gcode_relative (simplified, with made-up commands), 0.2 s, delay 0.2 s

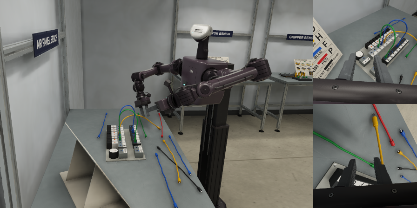R 325 -226 107, -12 48 -87, -53 71 47, 33. L 498 310 346, 44 -76 -47, -87 -50 0, 33. Base. Camera 947 1416 742, -37 -88 -30, -93 38 5

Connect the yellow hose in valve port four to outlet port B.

T1 G91 G1 X-23.9 Y5.6 Z-9.5 A-3.4 B2.9 C-3.1 S32.9
T2 G91 G1 X-0.2 Y0.4 Z-0.1
